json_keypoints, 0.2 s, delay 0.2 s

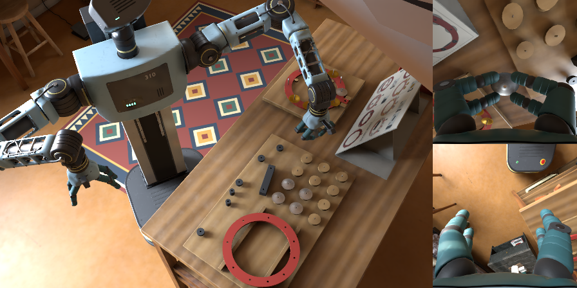R 356 -241 215, 0 0 -100, 0 100 0, 112, tips 19 -66 131, 19 66 131, -19 66 131, -19 -66 131. L 388 500 83, -1 1 -100, 5 -100 -1, 15, tips 19 15 109, 19 -15 109, -19 -15 109, -19 16 109. Base. Camera 1077 -71 1248, -56 17 -81, 39 92 -7
{"right": {"points": [356.1, -240.6, 334.8, 355.9, -306.6, 214.8, 355.8, -174.9, 214.7], "thumb": [18.6, -65.9, 131.1], "index": [18.6, 65.7, 131.2], "middle": [-18.6, 65.7, 131.2], "ring": [-18.6, -65.7, 131.2]}, "left": {"points": [388.8, 499.1, 203.4, 388.7, 482.6, 83.2, 386.8, 517.3, 83.5], "thumb": [18.5, 15.5, 109.0], "index": [18.6, -15.5, 108.9], "middle": [-18.6, -15.3, 108.8], "ring": [-18.6, 15.7, 108.7]}, "base": [0.0, 0.0, 0.000]}

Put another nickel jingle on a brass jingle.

{"right": {"points": [355.4, -240.1, 335.2, 355.3, -306.1, 215.3, 355.2, -174.4, 215.1], "thumb": [18.6, -65.8, 131.2]}, "left": {"points": [313.8, 600.0, 205.3, 314.2, 585.4, 85.2, 314.1, 616.3, 85.4], "thumb": [18.5, 14.2, 107.7], "index": [18.6, -13.4, 107.6], "middle": [-18.6, -12.1, 107.0], "ring": [-18.6, 13.5, 107.4]}}
